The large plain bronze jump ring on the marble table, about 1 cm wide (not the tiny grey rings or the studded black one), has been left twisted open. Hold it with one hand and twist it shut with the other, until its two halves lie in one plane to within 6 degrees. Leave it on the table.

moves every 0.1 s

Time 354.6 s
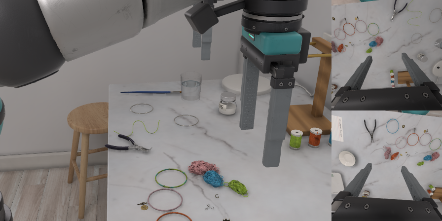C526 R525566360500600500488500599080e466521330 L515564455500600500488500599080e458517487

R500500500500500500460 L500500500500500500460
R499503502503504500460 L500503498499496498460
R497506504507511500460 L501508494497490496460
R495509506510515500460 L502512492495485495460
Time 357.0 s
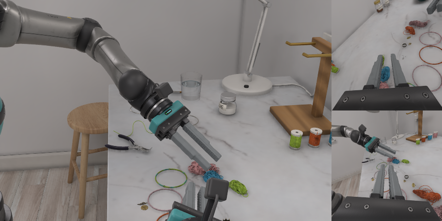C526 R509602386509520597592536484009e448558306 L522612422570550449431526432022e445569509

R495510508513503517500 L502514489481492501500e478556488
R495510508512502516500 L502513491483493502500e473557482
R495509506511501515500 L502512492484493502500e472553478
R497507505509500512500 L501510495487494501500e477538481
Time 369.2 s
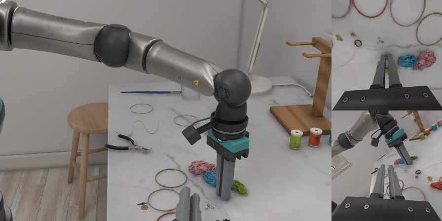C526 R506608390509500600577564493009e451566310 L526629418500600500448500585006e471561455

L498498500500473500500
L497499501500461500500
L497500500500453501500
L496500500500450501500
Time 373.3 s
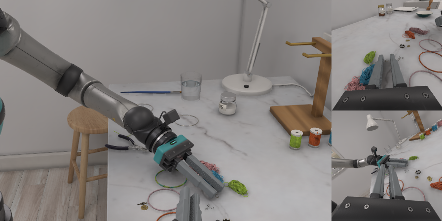C526 R506607390509500600577564493009e451566310 L524626417570536439434500425017e433597499

L500505500
L500503500
hold
hold
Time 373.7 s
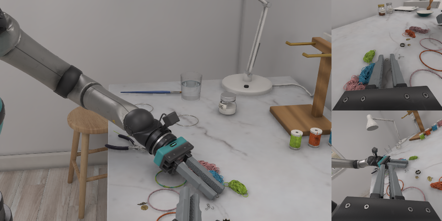C526 R506607390509500600577564493009e451566310 L524627417570536438434500425017e432598499

Le497503498
L499499500
L499500500
L500501500
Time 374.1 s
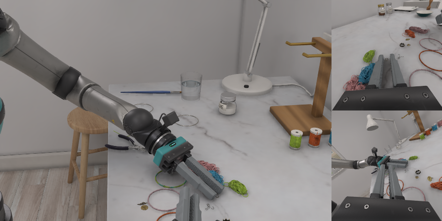C526 R506608390509500600577564493009e451566311 L524627417570536439434500425017e431599498

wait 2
L500501500500500500497
L500501500500500500496
hold
L500501499500500500497
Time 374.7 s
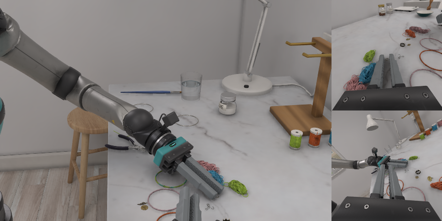C526 R506608390509500600577564493009e451566311 L524627418570536439434500425014e431599498

hold
L500501499500500501497
hold
L500501499500500500497
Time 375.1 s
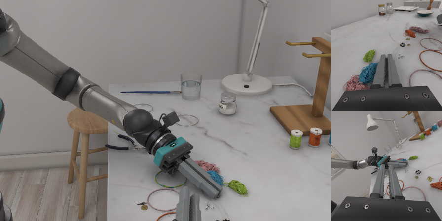C526 R506607390509500600577564493009e451566311 L524627417570536439434500424006e431599498

hold
L500501500500501500506
hold
hold
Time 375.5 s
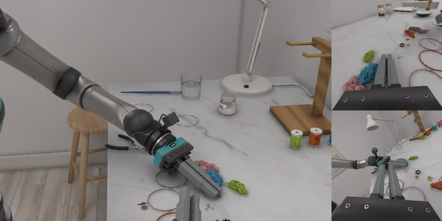C526 R506607390509500600577564493009e451566311 L524627417570535438434500425004e432598498

hold
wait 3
L501500500
hold
hold
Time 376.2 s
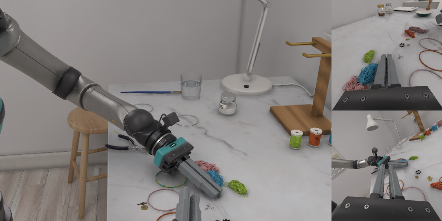C526 R506607390509500600577564493009e451566311 L524627417570536438434500425004e432598498

hold
L501500500
hold
hold
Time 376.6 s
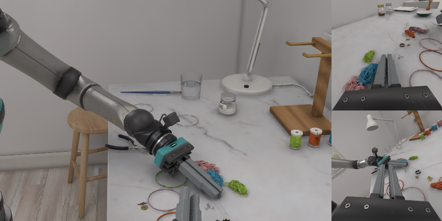C526 R506608390509500600577564493009e451566311 L524627417570536438434500425004e432598498

hold
hold
L500500499500499500497
hold
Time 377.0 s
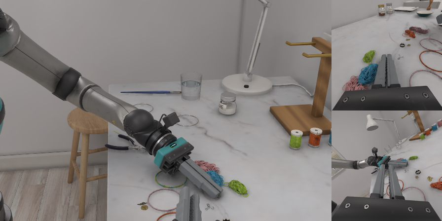C526 R506608390509500600577564493009e451566311 L524627417570536439434500425001e431599497

L500500500500500500500
hold
hold
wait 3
R502500503 L500497500
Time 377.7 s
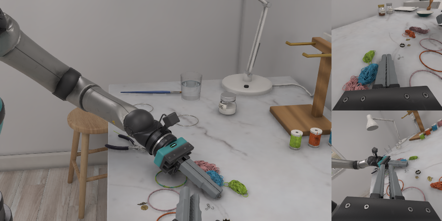C526 R506608390509500600577564493009e451566311 L524627417570536439434500425000e431599497

R503501505500499500500 L499493500500501500500
R505501507500498500500 L499491500499504499500
R505501507500498500500 L499491499497507499500
R505501508500498500500 L499490500496509498500
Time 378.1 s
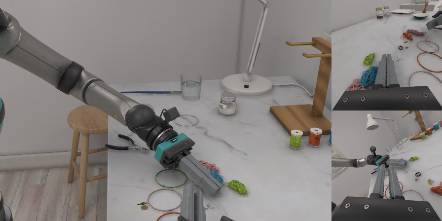C526 R508608392507500600577564495009e454567313 L524624417567534434430499429001e434594501

R504502507500498500500 L498489499496510498500
R504502508500497500500 L499490501496510498500
R505502508 L500490503496509498500
R505501508500498500500 L499491505496509498500
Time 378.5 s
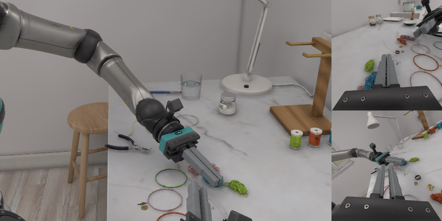C526 R510609396504500600577564497009e457569317 L524619417558527423421497439001e447573506

R504501510500497500500 L495490503496511497500
R505502512500497500500 L494488503495514497500
R506502514500497500500 L492487503494516497500
R505502515500496500500 L490487503493516496500
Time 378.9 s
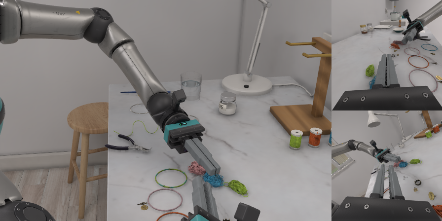C526 R512609400500500600577564500009e461571322 L522615418545519413412497453001e454561503

R504501515500496500500 L488490503493515496500
R503501515500497500500e511500514 L488491504493514497500
R502501513500497500500 L489493504494512497500
R502501513499497500500 L490495504495510497500
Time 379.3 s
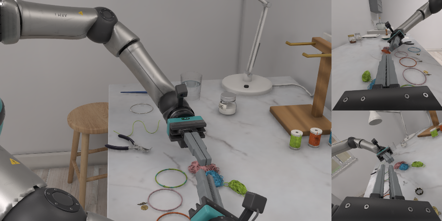C526 R514610407493500600577564505009e466571328 L516610421524507403403498476000e457561500

R501501512500498500500 L491496503495509497500
R500500510500498500500 L492497502495508498500
R499500508500498500500 L494499501496506498500
R499500508500498500500 L497500501498503499500
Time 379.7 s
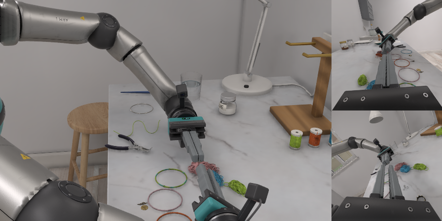C526 R515610411490500599576564508009e468572332 L513609422513500401401500487000e458564497

R499501506
R500500503
hold
hold
hold
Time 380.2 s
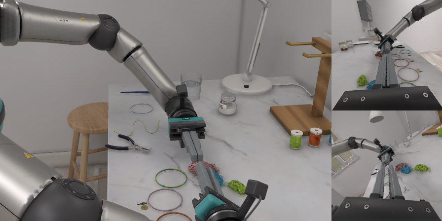C526 R514610413489500599576564509009e469573333 L513609422512500401401500488000e458564496

R498502504500499500500
R497504508
R497503512
R498501513
